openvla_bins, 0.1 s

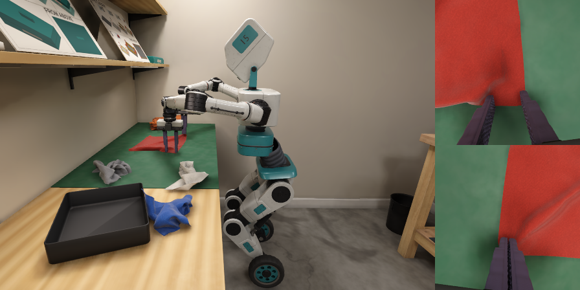R -215 -84 1549, -3 97 25, -100 -5 5, 2. L -250 26 1299, -2 93 36, 100 4 -5, 42. Base. Camera 443, 2 -95 -31

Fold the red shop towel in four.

128 128 128 128 128 128 7 128 130 129 128 128 128 83 128 128 128
